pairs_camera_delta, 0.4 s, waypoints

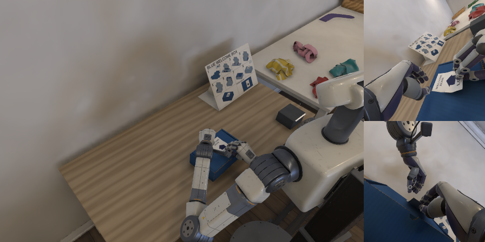R 236 142 1343, -63 -12 77, -37 -82 -44, 0, tips 15 40 124, 21 51 125, 5 50 125, -12 44 121, -27 49 109. L 145 100 1350, 8 29 95, -18 95 -27, 16, tips 15 -31 124, 21 -62 126, 4 -63 125, -12 -63 122, -27 -65 109. Base. Camera 1169, 1 -70 -72

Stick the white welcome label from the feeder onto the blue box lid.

R: position x=+0 y=+0 z=+0 thumb thumb_x=+2 thumb_y=+14 thumb_z=-5 index index_x=-1 index_y=-7 index_z=-3 middle middle_x=+0 middle_y=-6 middle_z=-3 ring ring_x=+0 ring_y=+0 ring_z=+0 little little_x=+0 little_y=+0 little_z=+0 | L: position x=-1 y=+8 z=+1 grip=+1 thumb thumb_x=+0 thumb_y=+0 thumb_z=+0 index index_x=+0 index_y=+0 index_z=+0 middle middle_x=+0 middle_y=+0 middle_z=+0 ring ring_x=+0 ring_y=+0 ring_z=+0 little little_x=+0 little_y=+0 little_z=+0 | base forward=+0 left=+0 turn_left=+0.0
